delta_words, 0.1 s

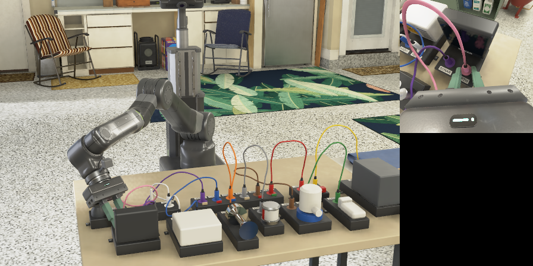R -219 662 1328, 49 72 -49, -71 0 -71, 24. Base. Camera 710, 0 30 96, 100 1 0

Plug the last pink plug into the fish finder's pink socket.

R left 6 up 8 away 6 B500500500
